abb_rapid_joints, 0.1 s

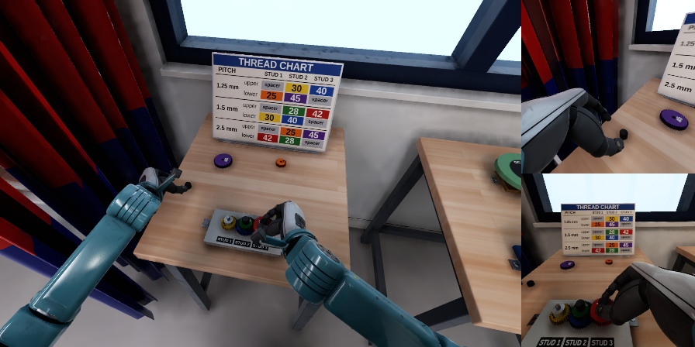R joints 13 18 -49 121 -22 -72 102, 439 -36 817, 36 55 -76, 83 -55 0, 6, tips 16 32 124, 17 59 125, 7 45 63. L joints 24 24 -30 101 -6 -63 97, 580 194 801, 45 -42 -79, -69 -73 -1, 24, tips 15 -20 124, 15 -74 125, 6 -43 74. Torso joints 280. Base. Head -4 50. Camera 155 -5 1331, 64 -4 -77, -7 -100 0
T_ROB_R: MoveAbsJ [12.6,17.8,-48.7,121.2,-22.4,-72.2,101.8], vmax, fine, tool0;
T_ROB_R: g_MoveTo 5.5;
T_ROB_R: Set_thumb [16.0,31.5,123.8];
T_ROB_R: Set_index [16.5,59.2,125.2];
T_ROB_R: Set_middle [6.6,44.9,62.6];
T_ROB_L: MoveAbsJ [23.9,23.5,-30.3,101.1,-6.0,-63.2,97.3], vmax, fine, tool0;
T_ROB_L: g_MoveTo 24.1;
T_ROB_L: Set_thumb [14.9,-19.6,124.1];
T_ROB_L: Set_index [14.9,-74.1,125.0];
T_ROB_L: Set_middle [6.2,-43.4,73.9];
Set_torso [280.3];
Set_base [0.0,0.0,0.0];
Set_head [-4.0,50.0];

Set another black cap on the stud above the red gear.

T_ROB_R: MoveAbsJ [12.3,17.9,-48.7,120.4,-22.8,-71.2,102.3], vmax, fine, tool0;
T_ROB_R: g_MoveTo 0.0;
T_ROB_R: Set_thumb [17.2,41.2,120.9];
T_ROB_R: Set_index [17.6,50.4,121.7];
T_ROB_R: Set_middle [6.6,45.0,62.5];
T_ROB_L: g_MoveTo 24.8;
T_ROB_L: Set_thumb [15.0,-19.4,124.1];
T_ROB_L: Set_index [14.8,-74.1,124.9];
T_ROB_L: Set_middle [6.2,-43.3,73.9];
Set_base [0.0,-0.1,0.0];
